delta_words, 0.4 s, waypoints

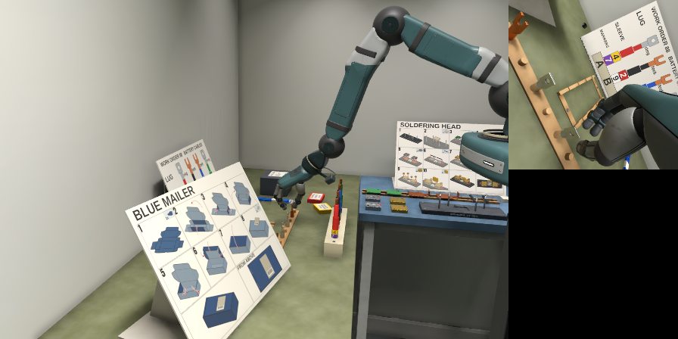R 113 439 1282, 0 95 33, -100 0 2, 17, tips 15 31 124, 24 63 125, 7 62 125. Base. Camera 1339, 0 25 97, 100 0 0

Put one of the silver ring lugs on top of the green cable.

R left 5 down 28 near 5 tipaway 0 close 10t500505500i500494500m500493500 B500500500
